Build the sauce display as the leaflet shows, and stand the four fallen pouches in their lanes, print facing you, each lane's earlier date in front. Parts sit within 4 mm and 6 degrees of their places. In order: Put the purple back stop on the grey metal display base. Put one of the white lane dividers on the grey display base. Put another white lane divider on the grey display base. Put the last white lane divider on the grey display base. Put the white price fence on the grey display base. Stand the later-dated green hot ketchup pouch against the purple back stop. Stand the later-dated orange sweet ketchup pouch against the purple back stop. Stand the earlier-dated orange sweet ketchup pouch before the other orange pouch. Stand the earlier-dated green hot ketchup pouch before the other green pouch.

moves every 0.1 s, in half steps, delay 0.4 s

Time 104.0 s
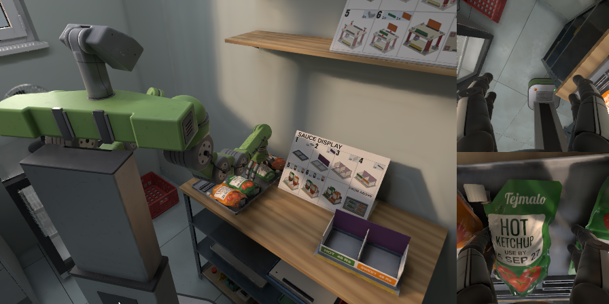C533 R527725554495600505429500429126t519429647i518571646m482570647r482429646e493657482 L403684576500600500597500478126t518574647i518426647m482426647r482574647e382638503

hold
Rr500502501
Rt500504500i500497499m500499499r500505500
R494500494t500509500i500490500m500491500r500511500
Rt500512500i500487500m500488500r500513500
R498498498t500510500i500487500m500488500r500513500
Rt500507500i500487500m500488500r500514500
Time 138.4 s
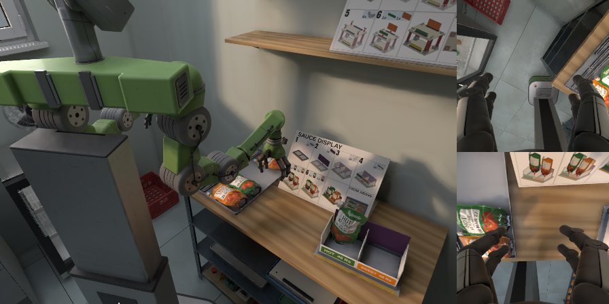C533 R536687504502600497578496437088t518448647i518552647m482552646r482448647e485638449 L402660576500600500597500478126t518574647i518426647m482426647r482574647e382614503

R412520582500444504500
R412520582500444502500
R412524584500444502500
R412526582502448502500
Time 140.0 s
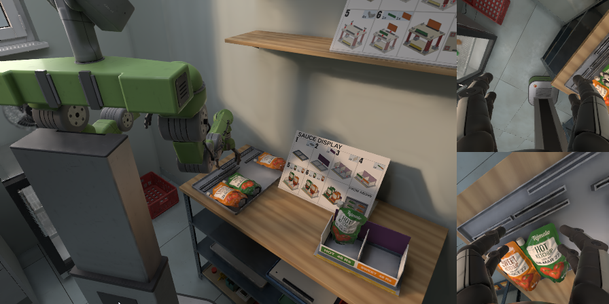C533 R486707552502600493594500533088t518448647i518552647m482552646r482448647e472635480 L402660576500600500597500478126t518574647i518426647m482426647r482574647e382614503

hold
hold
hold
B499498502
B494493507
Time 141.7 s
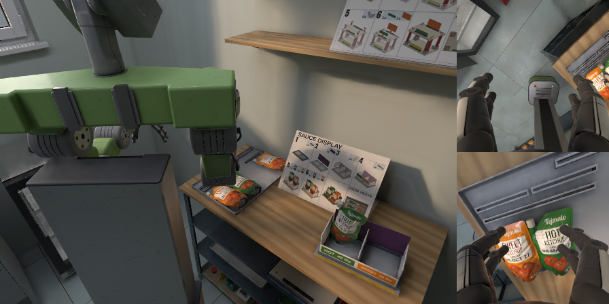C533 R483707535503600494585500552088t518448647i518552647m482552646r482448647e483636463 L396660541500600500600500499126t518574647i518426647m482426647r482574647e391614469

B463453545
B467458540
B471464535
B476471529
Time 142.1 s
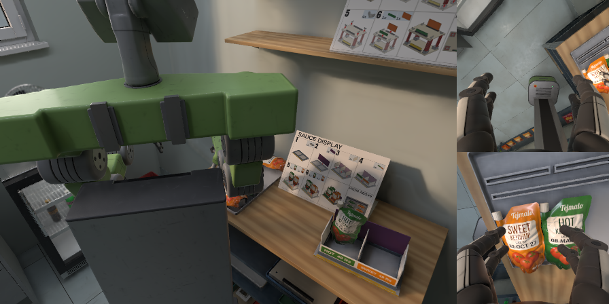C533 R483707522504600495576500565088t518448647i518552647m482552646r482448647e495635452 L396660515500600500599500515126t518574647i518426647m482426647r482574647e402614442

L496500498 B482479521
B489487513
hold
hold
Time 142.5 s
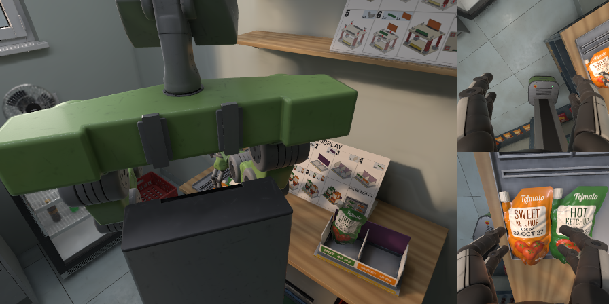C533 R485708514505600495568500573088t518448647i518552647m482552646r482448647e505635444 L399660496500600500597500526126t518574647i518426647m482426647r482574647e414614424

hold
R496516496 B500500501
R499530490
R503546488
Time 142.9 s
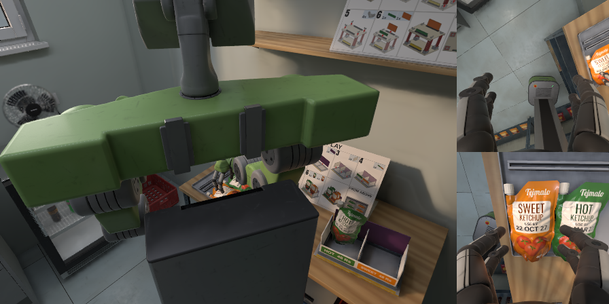C533 R486707511505600496566500575088t518448647i518552647m482552646r482448647e508635442 L401660491500600500596500529126t518574647i518426647m482426647r482574647e419614417

R502552492
R502550496
R500540500
R500534500
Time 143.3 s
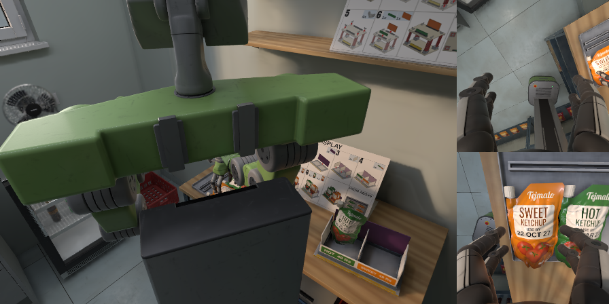C533 R484712511505600495566500576088t518448647i518552647m482552646r482448647e508637441 L399661491500600500596500529126t518574647i518426647m482426647r482574647e418614417

R500528498
R508524500m500500501
R514522505500500498500
R518522509
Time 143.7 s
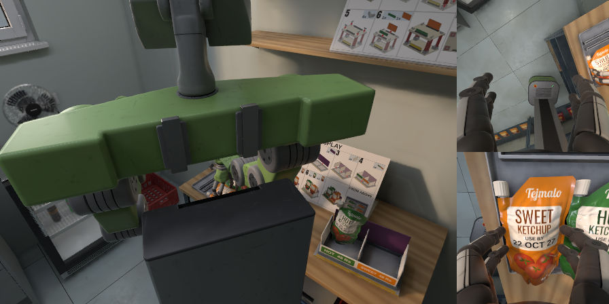C533 R485722510505600495566500575088t518448647i518552647m482552646r482448646e507638443 L400660491500600500596500529126t518574647i518426647m482426647r482574647e419614417

R521522513t501505501
R523520515t501508502i500501500m500504500r500503501
R523518515502500494500t501512502m500506500r500505501
R519512511t501510502i500504500m500510500r500507501
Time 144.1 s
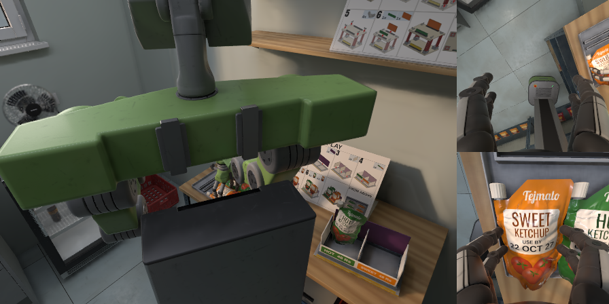C533 R485723512503600495565501576093t518443645i518552646m482550647r482446646e507637446 L400660490500600500596500529126t518574647i518426647m482426647r482574647e418614417

Rt501511501i500506500m500513500r500509501
Rt501512501i500507500m500515500r500510501
Rt500511501i500508500m500514499r500511501
Rt500510501i500509500m500514499
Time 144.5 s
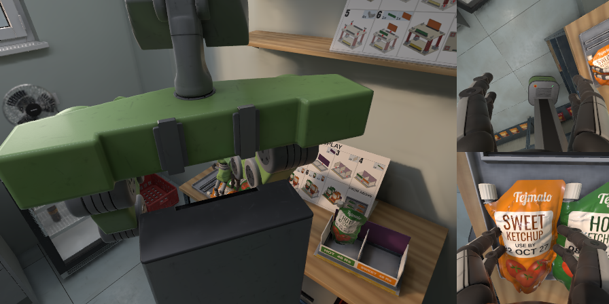C533 R487724514504600495565501576089t518443646i518548647m482543647r482442646e507635449 L399660490500600500596500529126t518574647i518426647m482426647r482574647e418614417

Ri500510499m500514498r500511501
Rt500508500i500511499m500515498
R512510503t500501501i500517498m500521497r500503502
R510512501t499493501i500523497m500528496r500494502
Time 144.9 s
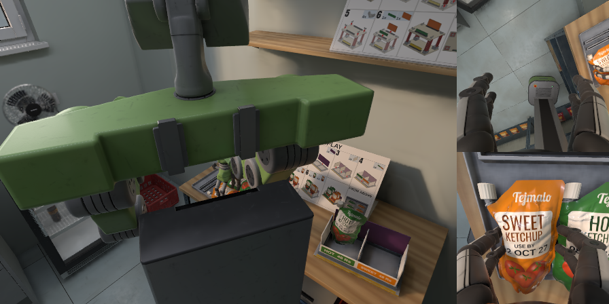C533 R487724515505600495565501576084t519448647i518548647m482548647r482445646e507635449 L399660490500600500596500529126t518574647i518426647m482426647r482574647e418614417

R510512499t499489501i500528496m500532494r500487502
R510512499t499489500i500527495m500530492r500488501
R510510499t500489499i500525494m500527491r500490500
R510510497t500491498i500520493r500490498
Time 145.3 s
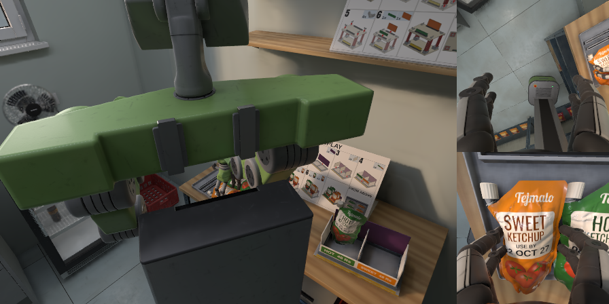C533 R487724515505600495565500576091t519447647i518554647m482554647r482446647e507635449 L399660490500600500596500529126t518574647i518426647m482426647r482574647e418614418

R508510494r500489498
R506510492r500488497
R507510490t500492498i500513494m500518492r500487496
R505510490t500494498i500512495m500516494r500486496
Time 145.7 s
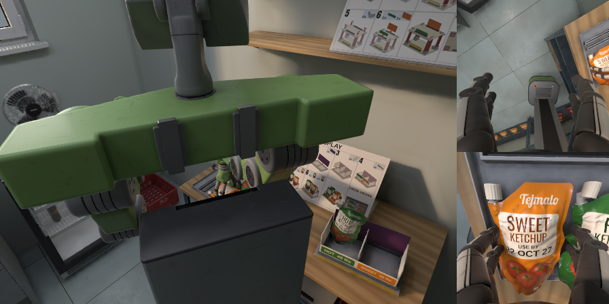C533 R487724514505600496566500576119t518435648i518570647m482569647r482439649e507636449 L399660490500600500596500529126t518574647i518426647m482426647r482574647e418614417

R505510490t500501500i500497501m500498501r500496499
Rt500506500i500489503m500489503r500504500
Rt500508501i500485504m500486503r500507501
Rt500506500i500491502m500491501r500503500
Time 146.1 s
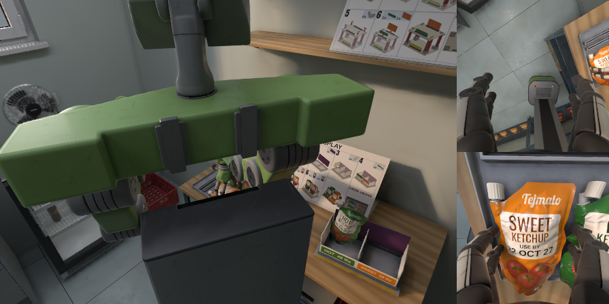C533 R487725514505600496566500575120t518436648i518571647m482571647r482438649e507636448 L400660491500600500596500529126t518574647i518426647m482426647r482574647e419614417

Rt500502500i500497501m500497500r500499500
Rt500506500i500491501m500491501r500506501
R506510492t500511500i500484500m500484500r500514500
R508508494t500512500i500483500m500482500r500516500
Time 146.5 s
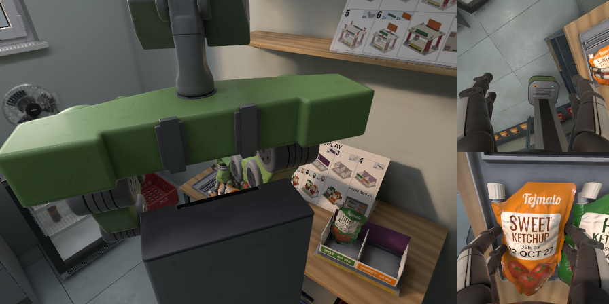C533 R486725514505600496565499576102t518442649i518560650m482560650r482444650e507637447 L400660491500600500596500529126t518574647i518426647m482426647r482574647e419614417

R508506494t500512499i500484499m500483499r500515499
R508504494t500513499i500486499m500484499r500515499
R508502494t500513499i500486498m500484499r500516498
R506500494t500513499i500486498m500483498r500517498
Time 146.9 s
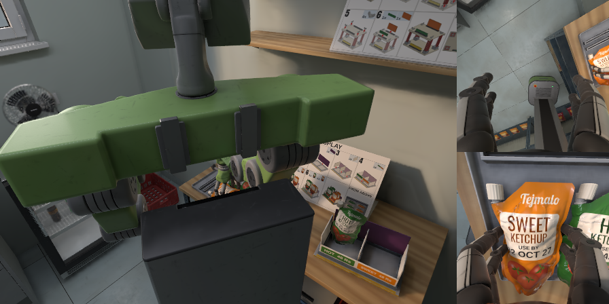C533 R487724514505600496565499576091t518446648i518553650m482554650r482448650e507637447 L400660491500600500596500529126t518574647i518426647m482426647r482574647e419614417

R506498494t500514498i500485497m500482497r500518497
R504498492t500516498i500484497m500481497r500517497
R504496494t500519497i500481496m500480496r500519496
R502496496t500519497i500480496m500480496r500520496
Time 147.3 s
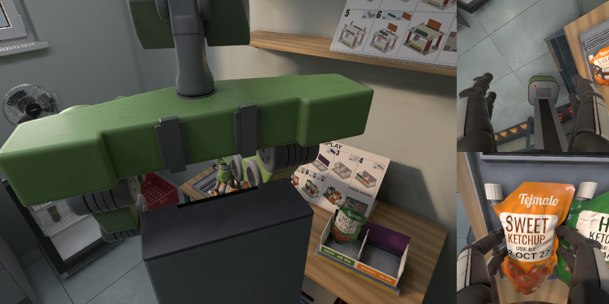C533 R487724514505600495565500576074t518454647i518544648m482546648r482455648e507636447 L400660491500600500596500529126t518574647i518426647m482426647r482574647e418614417

Rt500518497i500480496m500480496r500519496
Rt500517497i500480496m500480496r500518496
Rt500516497i500480496m500481496r500518497
Rt500515497i500481496m500481495r500518496
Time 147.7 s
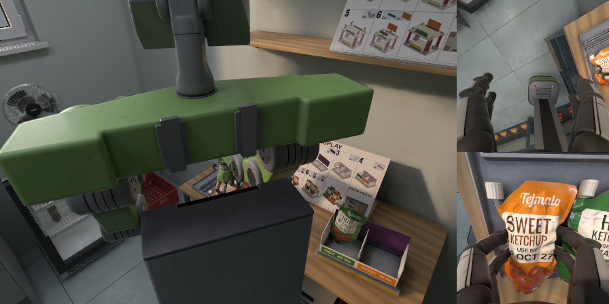C533 R487724514505600495565500576058t518463646i518537646m482536646r482465646e508637447 L400660491500600500596500529126t518574647i518426647m482426647r482574647e419614417

Rt500514497i500481496m500481495r500519496
Ri500483497m500483496r500517497
Rt500510498i500487497m500486497r500514497
Rt500507499i500492499m500490499r500509499
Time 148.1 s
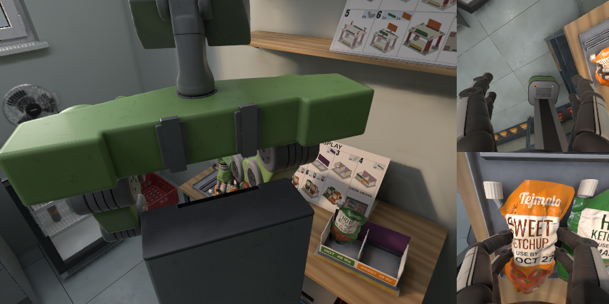C533 R488724514505600495565500576043t518472645i518531645m482531646r482470645e508637447 L400660491500600500596500529126t518574647i518426647m482426647r482574647e419614417

Rt500505500i500495500m500493500r500506500
R502498496t501504500i500497500m500495500r500504500
R504498496t501504499i500497499m500495499r500504499
Rt500504499i500496499m500495499r500504499
R504498496i500496499m500496499r500504499
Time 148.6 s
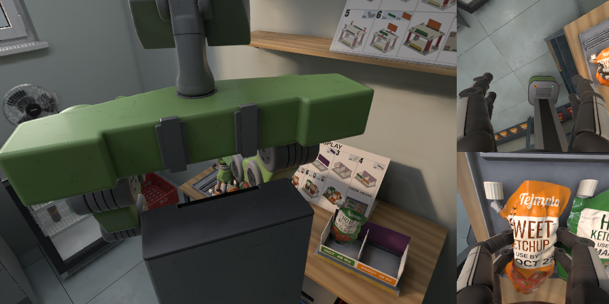C533 R487724514505600495565500576037t518475646i518527646m482529646r482472645e508637447 L400660491500600500596500529126t518574647i518426647m482426647r482574647e419614417

Rt500505499m500496499r500504500
Ri500494499m500494499r500506499
Rt500508499i500490499m500491499r500509499
Rt500509498i500489498m500489498r500511498
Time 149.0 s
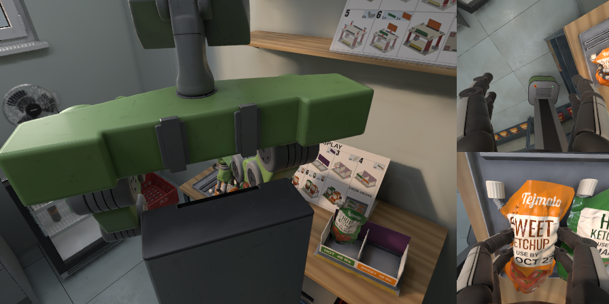C533 R488724514505600495565500576046t518471647i518533647m482532647r482468646e508637446 L400660491500600500596500529126t518574647i518426647m482426647r482574647e419614417

Rt500510498i500488498m500488498r500512498
R502490496t500508498i500491499m500491498r500509499
R502476496t500506498i500493499m500494499r500507499
R502456498i500494499m500495499r500505499
R500438500t500504499i500495499m500496499r500504499
R498434496508506500500m500495499r500505499
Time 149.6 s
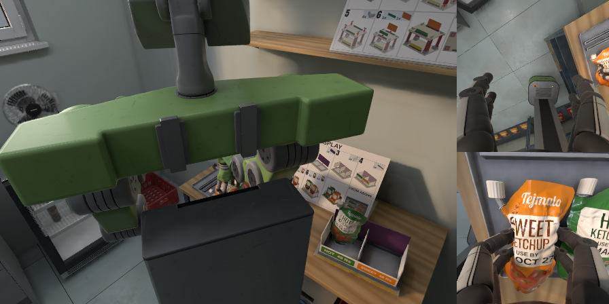C533 R488723514505600495565500576045t518472647i518533646m482531647r482469646e508637446 L400660491500600500596500529126t518574647i518426647m482426647r482574647e419614417

R498440494518514501500t500507499i500492499m500492499r500507499
R500452492528522499500t500510498i500488499m500488498r500511498
R500464492534526500500i500487498m500487497r500512497
R500472492536528502500i500489499m500490498r500510498
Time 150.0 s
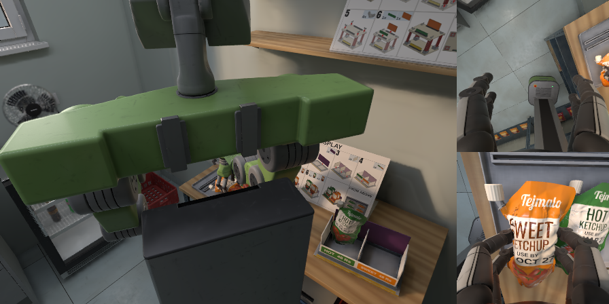C533 R488715514505600497566499575048t518470647i518534646m482533647r482468647e509637444 L400660491500600500596500529126t518574647i518426647m482426647r482574647e419614417

R500474494538528502500t501507498i500492499m500493498r500507499
R500474494538528502500t501505498i500494499m500495499r500505499
R498476492538528502500t500505499i500495500m500496500r500504500
R500476492538528500500t500505499i500496500
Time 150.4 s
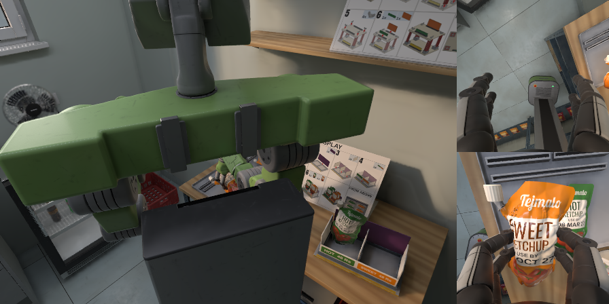C533 R488706513505598517577485562044t518472647i518532646m482531647r482470646e512643431 L400660491500600500596500529126t518574647i518426647m482426647r482574647e419614417

R500476492538528500500i500494499
R500476492538528502500m500493498
R498476492538528502500i500493499
R498478492538528502500
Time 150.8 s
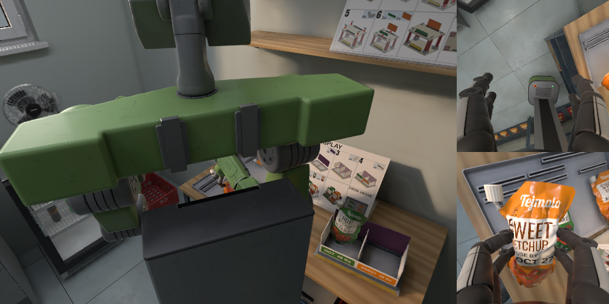C533 R488701513509590542588473539047t518470647i518533647m482533647r482468647e515649418 L400660491500600500596500529126t518574647i518426647m482426647r482574647e418614417

R500478492540528502500t500507498r500508498
R500478492540528502500i500492499
R500476492538528502500t500508498m500492498
R500478492538528502500t500509498i500491499m500491498r500509498
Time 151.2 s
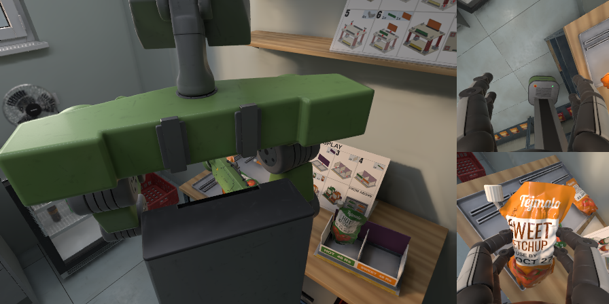C533 R488696512519576562594467511048t518470647i518534646m482533647r482467647e516654408 L400660491500600500596500529126t518574647i518426647m482426647r482574647e418614417

R501478490538530502500i500490499m500490498
R501480488538530500500
R503480486538528500500t501507498i500492499m500492499r500508499
R505486484538528502500i500494499m500494499r500506499
